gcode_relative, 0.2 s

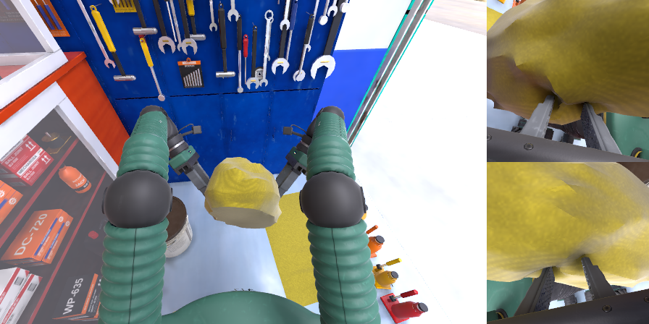R 453 -103 939, -43 54 -72, 86 0 -52, 43. L 458 110 939, -41 -54 -73, -87 -2 50, 42. Base. Head 0 47. Camera 115 0 1439, 68 0 -73, 0 -100 0

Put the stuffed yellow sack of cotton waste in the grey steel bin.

T1 G91 G1 X-0.1 Y-0.1 Z16.3 A0.0 B0.0 C0.0 S39.3
T2 G91 G1 X-0.4 Y-0.1 Z16.1 A0.0 B0.0 C0.0 S39.2
